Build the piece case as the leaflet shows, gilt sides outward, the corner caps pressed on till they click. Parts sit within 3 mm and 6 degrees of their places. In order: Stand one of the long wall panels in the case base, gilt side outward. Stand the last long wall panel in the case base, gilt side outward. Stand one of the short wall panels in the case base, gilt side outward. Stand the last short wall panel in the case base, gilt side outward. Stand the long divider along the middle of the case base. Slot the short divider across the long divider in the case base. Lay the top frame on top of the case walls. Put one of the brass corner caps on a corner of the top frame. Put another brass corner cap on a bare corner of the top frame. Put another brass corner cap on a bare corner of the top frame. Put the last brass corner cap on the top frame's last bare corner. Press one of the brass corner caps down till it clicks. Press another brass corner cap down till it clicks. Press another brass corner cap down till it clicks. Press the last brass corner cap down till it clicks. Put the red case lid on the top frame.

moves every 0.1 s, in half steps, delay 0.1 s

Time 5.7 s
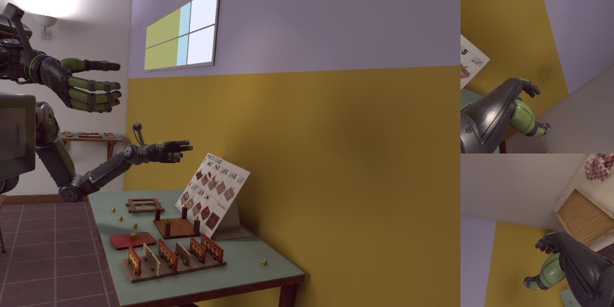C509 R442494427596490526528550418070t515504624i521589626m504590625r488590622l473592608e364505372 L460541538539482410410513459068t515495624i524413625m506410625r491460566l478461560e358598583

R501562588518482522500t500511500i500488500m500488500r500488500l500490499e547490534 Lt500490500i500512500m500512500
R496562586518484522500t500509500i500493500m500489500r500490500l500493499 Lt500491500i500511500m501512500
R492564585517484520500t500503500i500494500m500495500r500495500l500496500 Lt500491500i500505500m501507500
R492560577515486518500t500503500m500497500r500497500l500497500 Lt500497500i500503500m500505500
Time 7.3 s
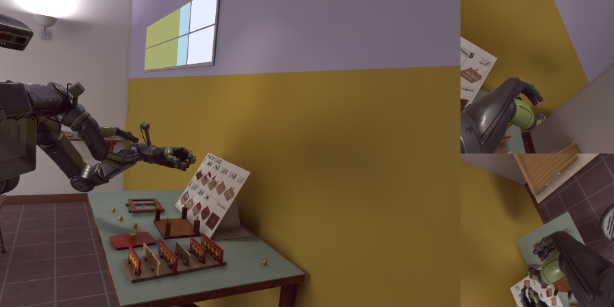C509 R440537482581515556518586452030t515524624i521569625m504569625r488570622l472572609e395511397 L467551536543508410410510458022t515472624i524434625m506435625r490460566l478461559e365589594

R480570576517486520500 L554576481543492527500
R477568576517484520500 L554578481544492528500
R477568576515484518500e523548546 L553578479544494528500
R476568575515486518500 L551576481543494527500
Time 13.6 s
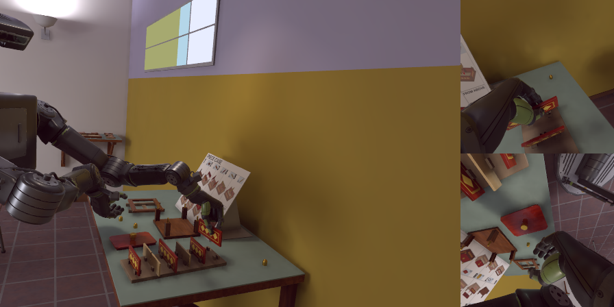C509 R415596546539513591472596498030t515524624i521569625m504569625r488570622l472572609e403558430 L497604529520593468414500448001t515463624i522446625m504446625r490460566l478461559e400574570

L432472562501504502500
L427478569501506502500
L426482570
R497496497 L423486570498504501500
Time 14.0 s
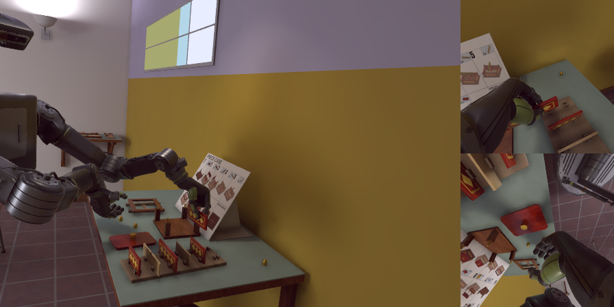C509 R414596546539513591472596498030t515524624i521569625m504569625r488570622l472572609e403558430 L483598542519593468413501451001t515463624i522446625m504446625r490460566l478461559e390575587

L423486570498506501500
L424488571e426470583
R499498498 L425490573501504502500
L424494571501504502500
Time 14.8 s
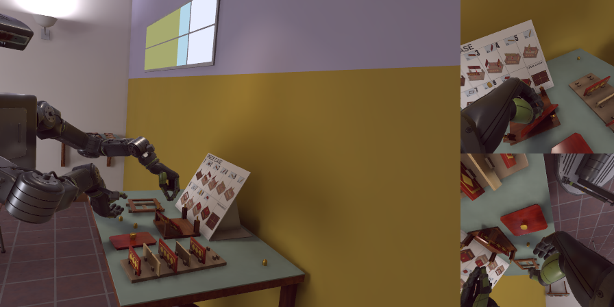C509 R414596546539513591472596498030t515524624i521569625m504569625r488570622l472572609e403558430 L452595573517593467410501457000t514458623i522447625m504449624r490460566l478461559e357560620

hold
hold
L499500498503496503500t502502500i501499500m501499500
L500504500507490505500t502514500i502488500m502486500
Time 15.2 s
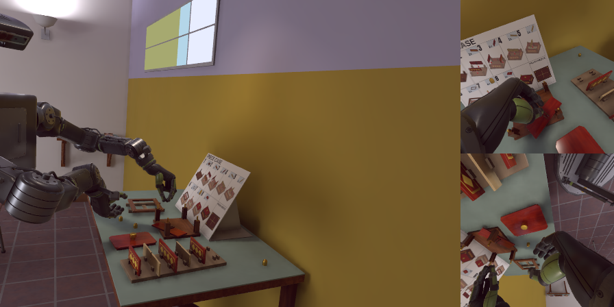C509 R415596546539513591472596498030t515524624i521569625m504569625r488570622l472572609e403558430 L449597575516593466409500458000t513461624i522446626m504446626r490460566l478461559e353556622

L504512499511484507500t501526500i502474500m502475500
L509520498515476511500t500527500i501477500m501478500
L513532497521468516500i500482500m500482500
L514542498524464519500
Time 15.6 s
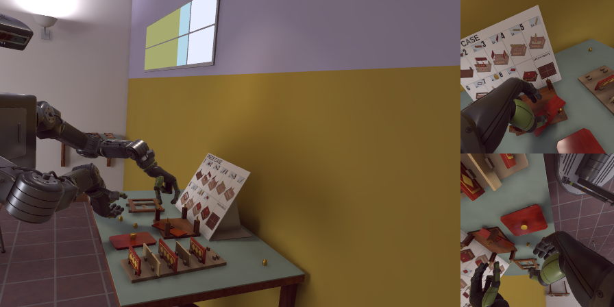C509 R414596546539513591472596498030t515524624i521569625m504569625r488570622l472572609e403558430 L450600576514596474415498447044t515483625i524424626m506424626r490460566l478461559e359563618

L513548497523464518500
L510548497521466516500
L506544498519474513500
L503536497513482510500
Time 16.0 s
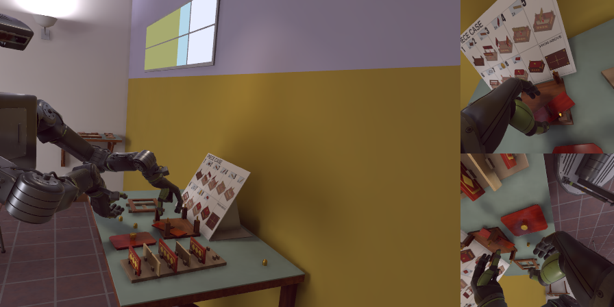C509 R415596546539513591472596498030t515524624i521569625m504569625r488570622l472572609e403558430 L453611577505600493433498426061t515491625i523415626m506415626r490460566l478461559e371574605

L502524499508490504500
L499514498
L497506500500500500500
hold
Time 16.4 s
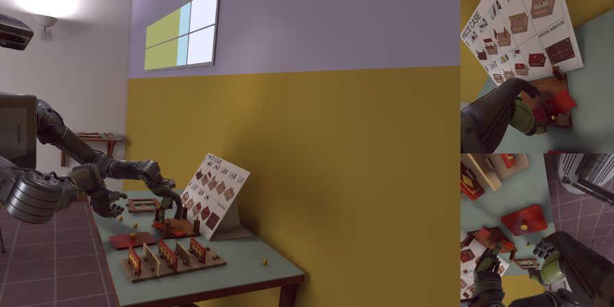C509 R415596546539513591472596498030t515524624i521569625m504569625r488570622l472572609e403558430 L454617577501600500439501420061t515492625i523415626m506415626r490460566l478461559e375577600

hold
hold
L497504497
L497510497
L497520497500498500500
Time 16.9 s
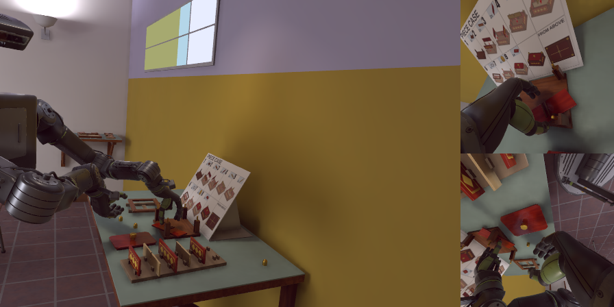C509 R415596546539513591472596498030t515524624i521569625m504569625r488570622l472572609e403558430 L454618577501600500439500420061t515492625i523415626m506415626r490460566l478461559e374577600

L496524498
L496524498
L497518497
L497512497
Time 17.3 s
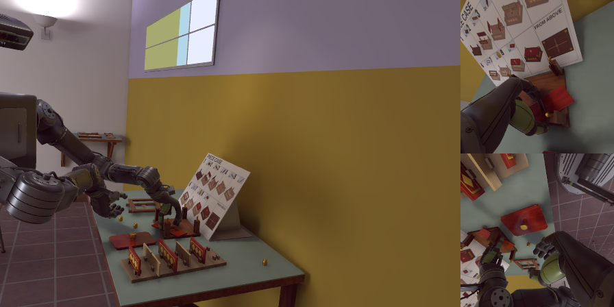C509 R415596546539513591472596498030t515524624i521569625m504569625r488570622l472572609e403558430 L453623577500600500440500420061t515492625i523415626m506415626r490460566l478461559e373579599

L499508498
hold
hold
Lm501499500
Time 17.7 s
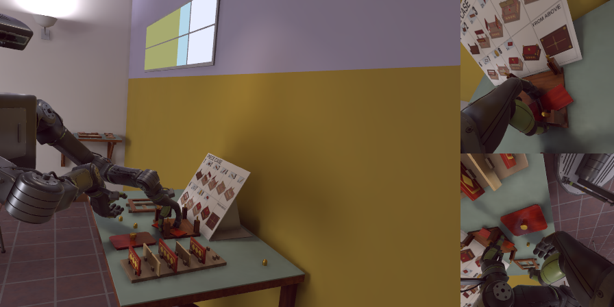C509 R414596546539513591472596498030t515524624i521569625m504569625r488570622l472572609e403558430 L453625577501600500440501420061t515492625i523415626m506415625r490460566l478461559e373580598

Li501499499
Lt500495500i500504499m501505500
Lm500505500
Li500506501
Lt501500500i500505501m500505501
Li500505500
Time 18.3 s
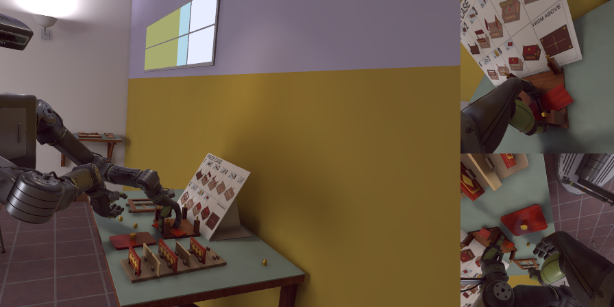C509 R414596546539513591472596498030t515524624i521569625m504569625r488570622l472572609e403558430 L454625577501600500440501420055t514490625i523420626m506419625r490460566l478461559e373580598

Li500505500m500505500
Li500506500m500505500
Li500505500m500505500
Li500506500m500505500
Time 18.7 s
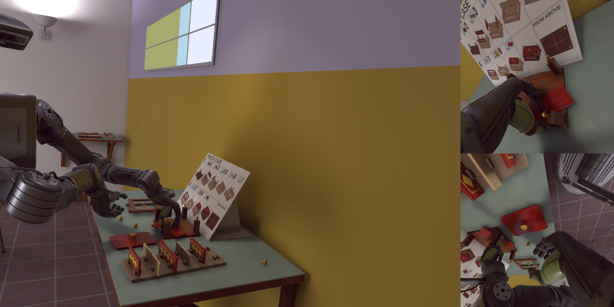C509 R414596546539513591472596498030t515524624i521569625m504569625r488570622l472572609e403558430 L454625577501600500440501420051t515490625i524425626m506424625r490460566l478461559e373580598

Li500506500m500505500
Li500507500m500505500
Lt500496500i500503499m500501499
Lt500491500i499505499m500502499r500500498l501500499
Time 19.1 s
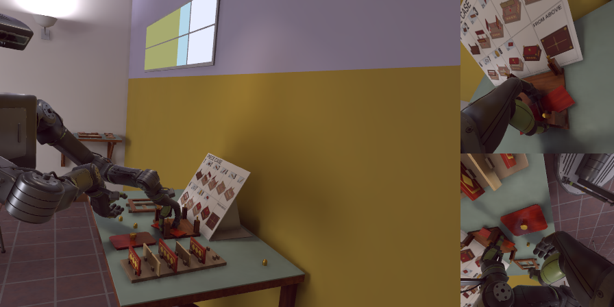C509 R414596546539513591472596498030t515524624i521569625m504569625r488570622l472572609e403558430 L454625577501600500440501420048t515490625i524427626m506428626r490460566l478461559e373580599

Lr500500497l501500497
Lt501491499i500505499m500504499r500500497
Li500507499m500505499r500500497l500500498
Lr500499498l500499498
hold
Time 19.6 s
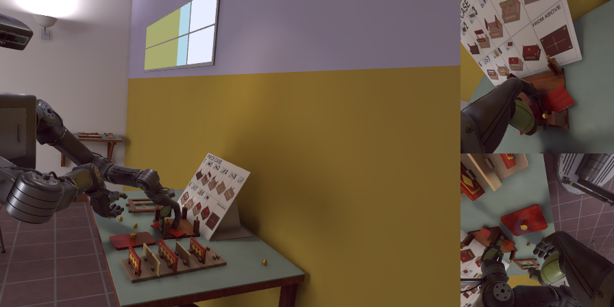C509 R414596546539513591472596498030t515524624i521569625m504569625r488570622l472572609e403558430 L454625577501600500440500420044t515488624i524429626m506429625r490460563l479461557e373580598

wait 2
Li499504499m500502500r500499499
L496498498
L496492498
L496484498
L497472497t500492500i500506499m499505499
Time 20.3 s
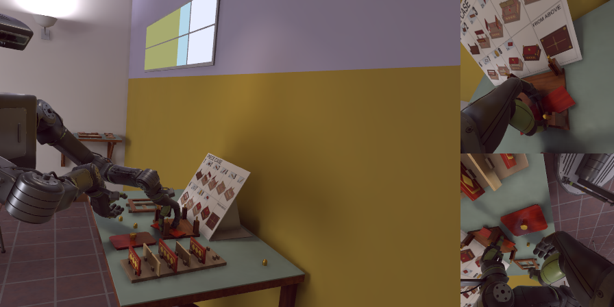C509 R415596546539513591472596498030t515524624i521569625m504569625r488570622l472572609e403558430 L453625577501600500440500420042t515487624i524430625m507430625r490459561l479460555e373580599

L497462497t500494499i500506499m500504499e511486507
L499452498t500494499i500505499m500504499r500500499l500500499e513482510
L499446498t499497501i500501501m500503501r500501506l500501505e514482507
L499464498t499498501i500501501r500501506
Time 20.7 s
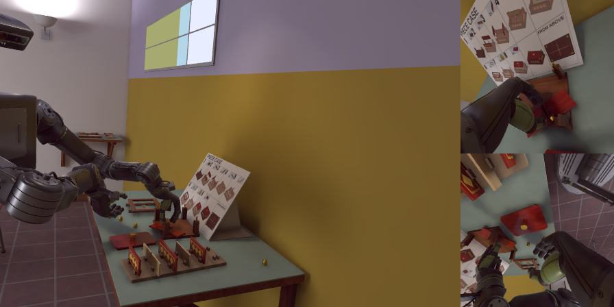C509 R414596546539513591472596498030t515524624i521569625m504569625r488570622l472572609e403558430 L453617576501600500440500420026t516477623i523437624m506435624r490459560l479460555e375577600

L499486498t499498501i500502501m500503501
Lt500495500i500504500m500505500
Lt500495500i500505500m500505500
Lt500495500i500505500m500505500
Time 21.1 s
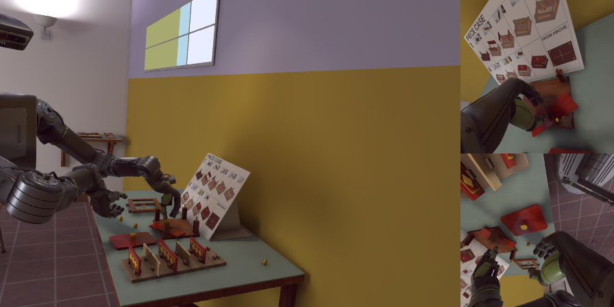C509 R415596546539513591472596498030t515524624i521569625m504569625r488570622l472572609e403558430 L453613576501600500440500420020t515474624i523439625m506439625r490460566l478461560e376576601

Lt500495500i500505500m500505500
Lt500495500i500505500m500505500
Lt500495500i500505500m500505500
Lt500495500i500504500m500504500
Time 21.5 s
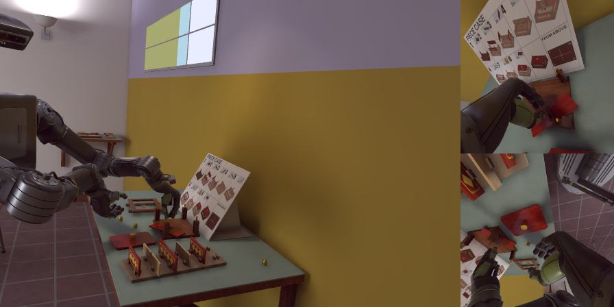C509 R415596546539513591472596498030t515524624i521569625m504569625r488570622l472572609e403558430 L453613577500600500440500420007t515467624i524446626m506445625r490460566l478461560e376576601

Lt500506500i500490500m500488500
Lt500519500i501474501m500474500
Lt500526500i501474500m500470500
Li499483500
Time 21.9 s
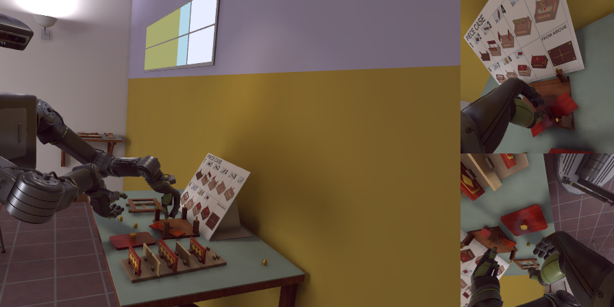C509 R415596546539513591472596498030t515524624i521569625m504569625r488570622l472572609e403558430 L453613577500600500440500420021t515472625i524437626m506435626r490460566l478461560e376576601

Li499489499
hold
hold
hold
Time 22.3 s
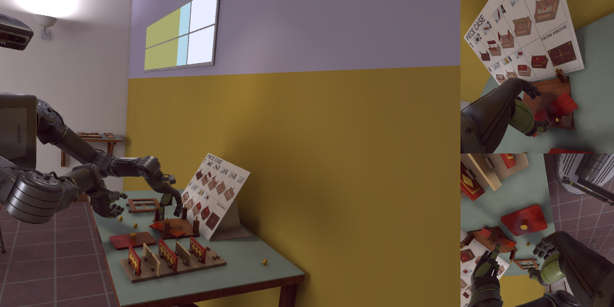C509 R415596546539513591472596498030t515524624i521569625m504569625r488570622l472572609e403558430 L453613576500600500440500420059t515491624i523417626m506416626r490460566l478461560e376576601

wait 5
L493500498502498499500
L489504499
L483508498503496497500
L479512499505494496500
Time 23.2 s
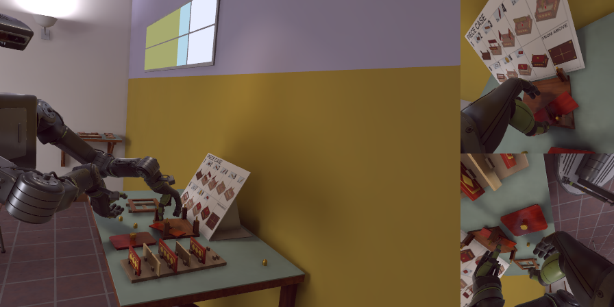C509 R415596546539513591472596498030t515524624i521569625m504569625r488570622l472572609e403558430 L452614576501600500441501419061t515491624i524415626m506416626r490460566l478461560e375576601

L477518498505494496500
L480520498505494496500
L487518497
L493516498
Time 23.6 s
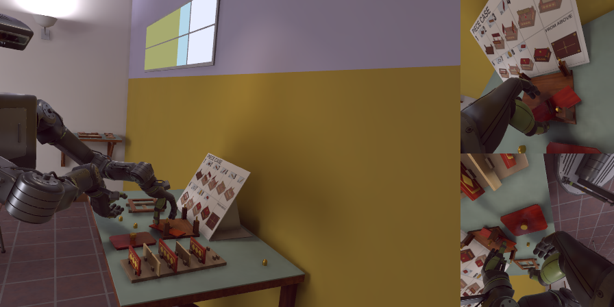C509 R414596546539513591472596498030t515524624i521569625m504569625r488570622l472572609e403558430 L448618577504600504444505417061t515491624i524415626m506416626r490460566l478461560e372578601

L496512498
L497506500
hold
L499498498
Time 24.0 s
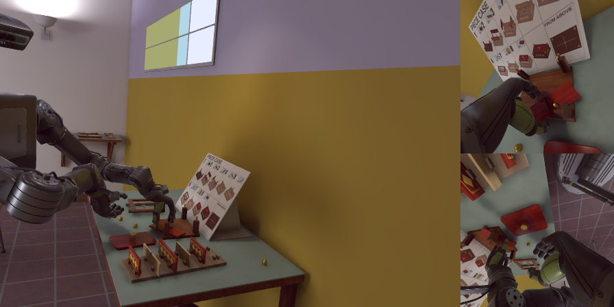C509 R415596546539513591472596498030t515524624i521569625m504569625r488570622l472572609e403558430 L448621577504600504445505417061t515491624i524415626m506416626r490460566l478461560e371579601

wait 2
L499500498
L499506498501500502500
L499512498
L499514498
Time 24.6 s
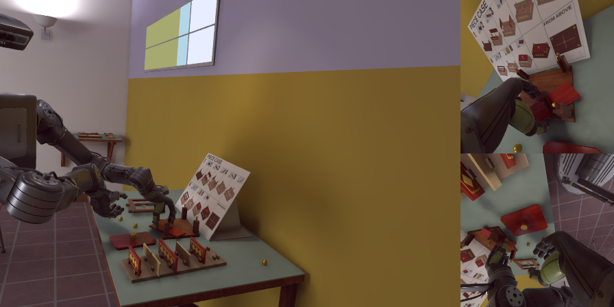C509 R415596546539513591472596498030t515524624i521569625m504569625r488570622l472572609e403558430 L448622577503600504445505417061t515491624i524415626m506416626r490460566l478461560e371580600

L497512500
L499508498
hold
hold
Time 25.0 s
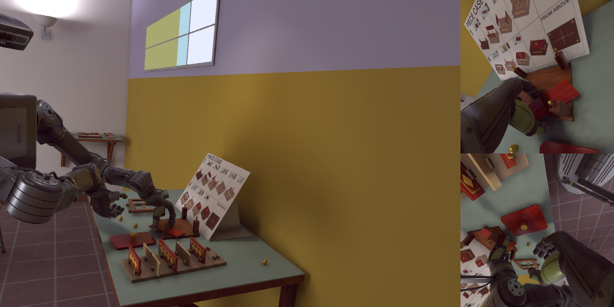C509 R415596546539513591472596498030t515524624i521569625m504569625r488570622l472572609e403558430 L448625577503600504445505417061t515491624i524415626m506416626r490460566l478461560e370580600

hold
hold
L497498500
hold
L499500498
hold
Lm500499500
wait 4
Lt500495500i500504500m500505500
hold
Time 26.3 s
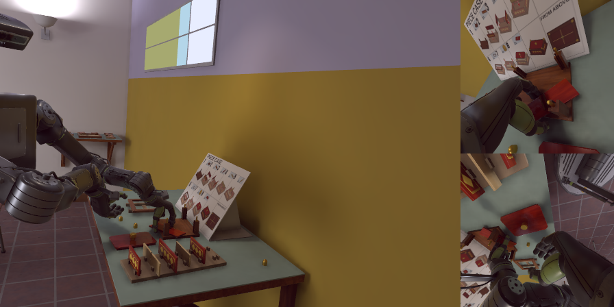C509 R415596546539513591472596498030t515524624i521569625m504569625r488570622l472572609e403558430 L448626577503600505445506417060t515491624i523415626m506416625r490460566l478461560e370581600

Lt500495500i500504500
L496498498t500496500i500505500m500505500
Lt500496500i500505500m500505500
Lt500496500i500505500m500505500
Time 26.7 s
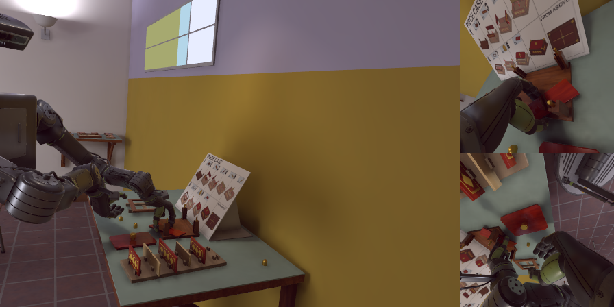C509 R415596546539513591472596498030t515524624i521569625m504569625r488570622l472572609e403558430 L448626577503600505445506417049t515485624i524420626m506421625r490460566l478461560e370581600

Lt500496500i500505500m501500500
Lt500499500i500501500m500501500
Lt500494499i500503499m500503499r500500498l501500498
Lt500489498i499506499m500506499r500500497
Lt500488498i499507499m500507499l501500497
Lt501488498i499508499m500507499r500500497
Lr500500497l500500498
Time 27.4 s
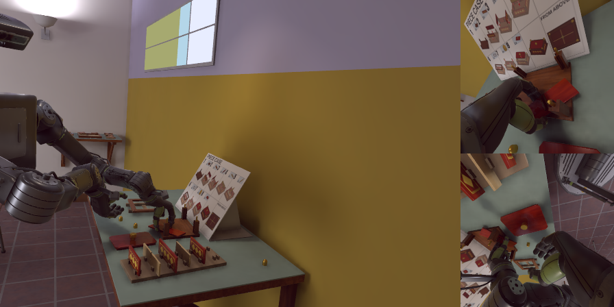C509 R415596546539513591472596498030t515524624i521569625m504569625r488570622l472572609e403558430 L448626577503600505445506417044t515482624i523422625m506423625r490460563l479461557e370581600

Lr500500497l500500498
Lr500500497l500500498
L499498498
Lr500499497l500499498
L500494500
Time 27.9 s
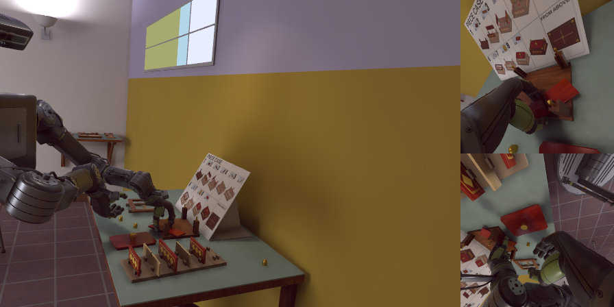C509 R415596546539513591472596498030t515524624i521569625m504569625r488570622l472572609e403558430 L448626577503600505445506417043t515482624i523423625m506424625r491460559l479460554e370581600

L500490500
L498486501t500488498r499499498l500499498
L498482501
L500478503t501488498i500508499m499506498r499499499
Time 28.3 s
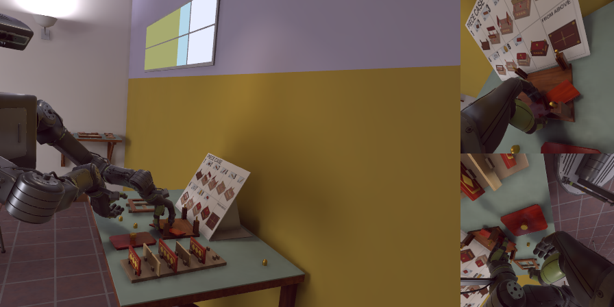C509 R415596546539513591472596498030t515524624i521569625m504569625r488570622l472572609e403558430 L448624577503600504445505417035t515477623i523426625m506428624r490458557l478459552e371580600

L501474502t500493499i500505500m500505499r500498499
L500468500i500504500m500504500
L499470498t499503502i501502501m500501502r500502510l501502508
Lt499503502i501502501m500501502
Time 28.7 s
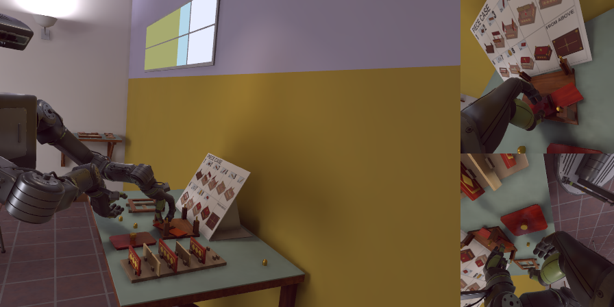C509 R415596546539513591472596498030t515524624i521569625m504569625r488570622l472572609e403558430 L448618578503600504445505417019t516467622i523433624m506433624r490457556l478459551e371579601

Lt500502502i501502501m500503501
Lt500498501i500504500m500504500
Lt500496500i500505500m500505500l500500501
Lt500495500i500506500m500505500
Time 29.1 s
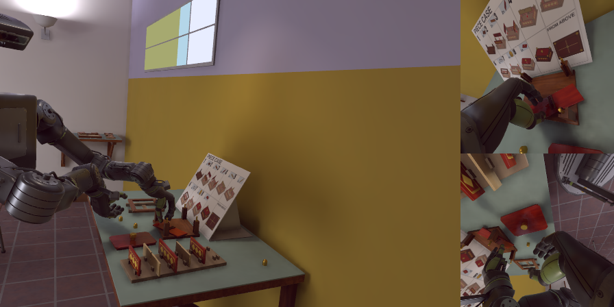C509 R415596546539513591472596498030t515524624i521569625m504569625r488570622l472572609e403558430 L448617578503600504445505417018t515470624i524436625m506436625r490460566l479461559e372578601

Lt500496500i500505500m500505500
Lt500496500i500506500m500505500
Lt500496500i500506500m500505500
Lt500496500i500506500m500505500
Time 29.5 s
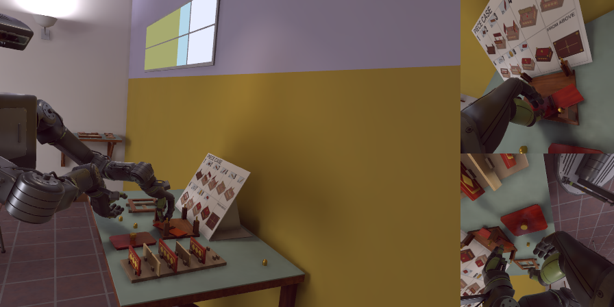C509 R415596546539513591472596498030t515524624i521569625m504569625r488570622l472572609e403558430 L448617578503600504445505417006t515464624i524443626m506443625r490460566l479461560e372578601

Lt500496500i500506500m500505500
Lt500507500i500494500m500492500
Lt500520500i500480500m500481500
Lt500529500i501466500m500475500
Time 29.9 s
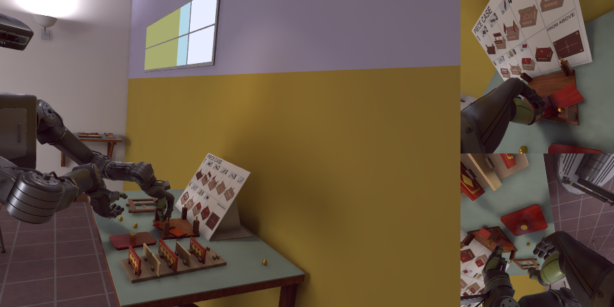C509 R415596546539513591472596498030t515524624i521569625m504569625r488570622l472572609e403558430 L448617578503600504445505417006t515465625i524445626m506442625r490460566l479461560e372578601

Li500476500m500481500
Li499487499m500486500
hold
hold
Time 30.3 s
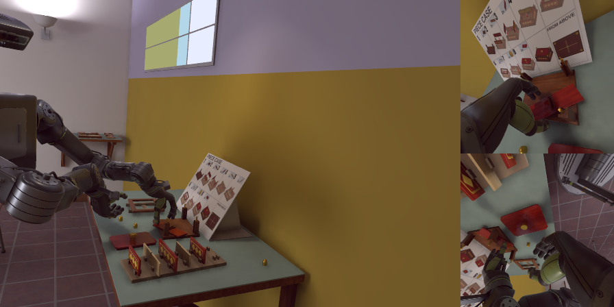C509 R415596546539513591472596498030t515524624i521569625m504569625r488570622l472572609e403558430 L448617578503600504445505417059t515490625i524416626m506417626r490460566l479461560e372578601

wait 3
L497496500
L497496503500502500500
L494498505500504500500
L492498512500506500500
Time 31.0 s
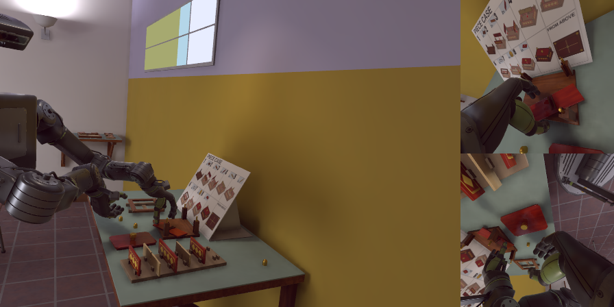C509 R415596546539513591472596498030t515524624i521569625m504569625r488570622l472572609e403558430 L448617578503600504444505417061t515491624i524415626m506415625r490460566l479461560e371578601

L488500517500508500500
L487502519500510500500
L490502516500508500500
L493504511500506500500
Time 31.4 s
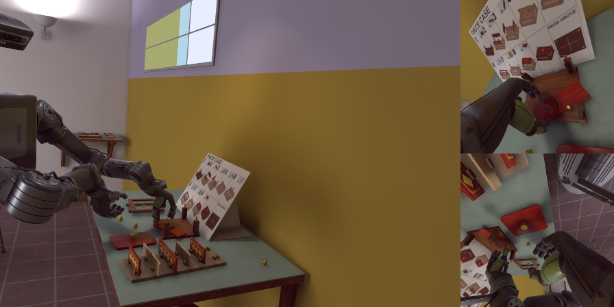C509 R415596546539513591472596498030t515524624i521569625m504569625r488570622l472572609e403558430 L446618582503600504439505421061t515491624i524415626m506415625r490460566l479461560e368576606

L494508505
L496512501500502500500
L497512500
L499512498
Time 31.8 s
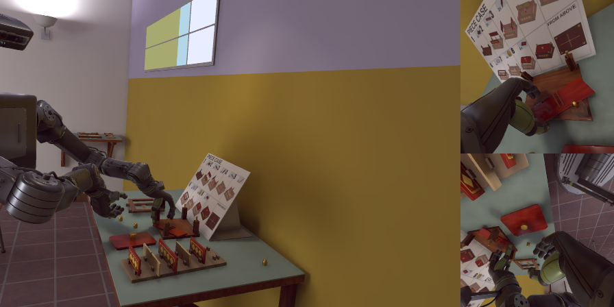C509 R415596546539513591472596498030t515524624i521569625m504569625r488570622l472572609e403558430 L445620584503600504437505422061t515491624i524415626m506415625r490460566l479461560e365575607

L499514498
L499514498
L497512497
L497508497
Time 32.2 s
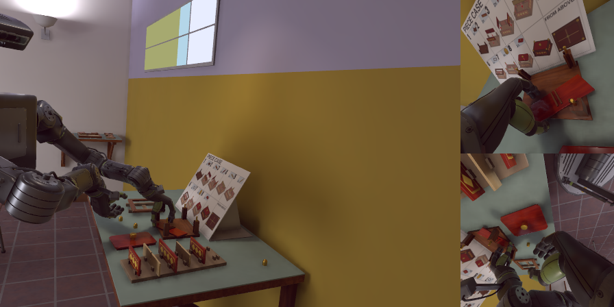C509 R415596546539513591472596498030t515524624i521569625m504569625r488570622l472572609e403558430 L446624584503600504437505423061t515491624i524415626m506415625r490460566l479461560e365576607

L499504498
hold
hold
Lt500498500m500501500
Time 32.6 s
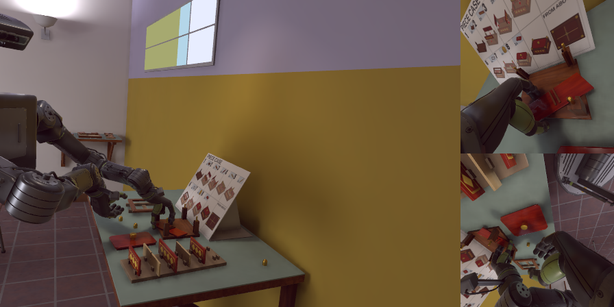C509 R415596546539513591472596498030t515524624i521569625m504569625r488570622l472572609e403558430 L446625584503600504437505423061t515491624i524415626m506415625r490460566l479461560e365577606

Lt500494500i500504500m500505500
hold
Lt500495500i500504500m500505500
Lt500496500i500505500m500505500
Lt500496500i500505500m500505500
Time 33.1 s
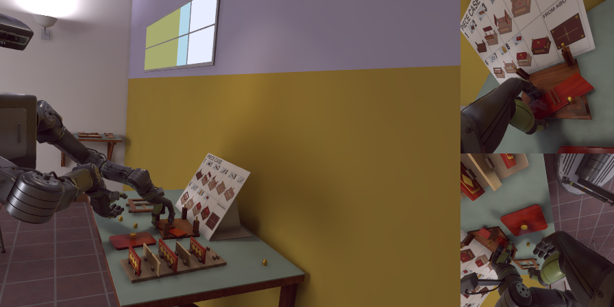C509 R415596546539513591472596498030t515524624i521569625m504569625r488570622l472572609e403558430 L446625584503600504437505423050t515485624i524419626m506421626r490460566l479461560e365577606

Lt500496500i500505500m500505500
Lt500501500i500506500m500500499
Lt500498499i500501499m500502499
Lt500494499i500501499m500503499r500500498l500500498
Lr500500497
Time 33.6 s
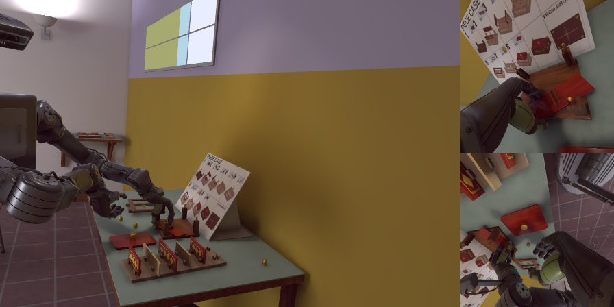C509 R415596546539513591472596498030t515524624i521569625m504569625r488570622l472572609e403558430 L446625584503600504437505423046t515485624i524424625m506424625r490460566l478461560e365577606

Lr500500497l501500497
Li500502500r500500497
Lr500500497l501499498
Lr500499498l500499498
hold
L496498498500498500500
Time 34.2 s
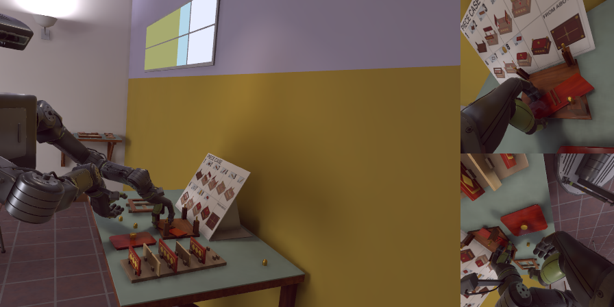C509 R415596546539513591472596498030t515524624i521569625m504569625r488570622l472572609e403558430 L446625584503600504437505423044t515484624i524424625m506424625r490459561l479460555e365577606

L493498498500494500500
L490498498500490500500
L486498496500484500500
L485498494500480500500
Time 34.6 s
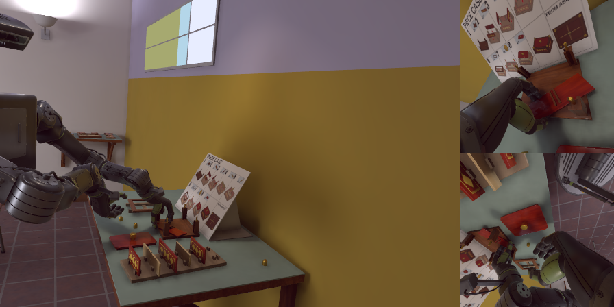C509 R415596546539513591472596498030t515524624i521569625m504569625r488570622l472572609e403558430 L445625584503600504440505420044t515483624i524424625m506424625r490459561l478460555e365577606

L484498493500480500500
L485498494500478500500
L483498496500478500500
L485498494500478500500
